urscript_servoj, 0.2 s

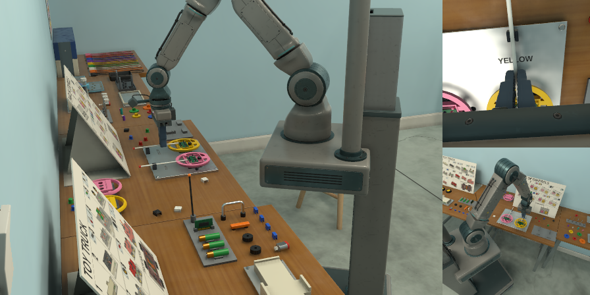R joints 3 34 11 114 -10 33 -16, 520 47 39, 0 1 -100, 51 -86 -1, 3. Torso joints 470. Base. Camera -95 1601 674, 24 -90 -37, -97 -25 -3
servoj([0.0553, 0.5923, 0.1895, 1.9868, -0.1773, 0.5752, -0.2780])
rq_move(248)
set_torso([0.470])
set_base([0.000, 0.000, 0.0000])

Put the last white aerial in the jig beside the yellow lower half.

servoj([0.0521, 0.6027, 0.1857, 1.9881, -0.1805, 0.5621, -0.2749])
rq_move(255)
